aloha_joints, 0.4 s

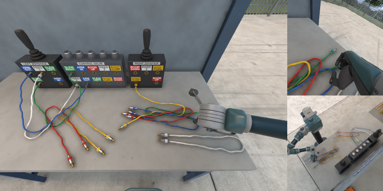R joints 93 73 -112 139 -138 95 -38, 417 -278 38, 23 12 -97, 38 -92 -3, 11, tips 17 28 106, 18 65 108, 6 44 74, -10 40 66, -22 39 59. Torso joints 661. Base. Head 0 47. Camera 132 -4 523, 68 0 -73, 0 -100 0
[1.632, 1.277, -1.947, 2.420, -2.401, 1.652, -0.667, 0.11, 0.017, 0.028, 0.106, 0.018, 0.065, 0.108, 0.006, 0.044, 0.074, -0.010, 0.040, 0.066, -0.022, 0.039, 0.059, 0.661, 0.000, 0.000, 0.000, 0.000, 0.821]

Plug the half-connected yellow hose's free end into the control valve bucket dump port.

[1.628, 1.285, -1.952, 2.411, -2.429, 1.604, -0.730, 0.11, 0.017, 0.029, 0.106, 0.018, 0.066, 0.108, 0.006, 0.043, 0.074, -0.010, 0.040, 0.066, -0.021, 0.039, 0.059, 0.661, 0.000, 0.000, 0.000, -0.001, 0.821]
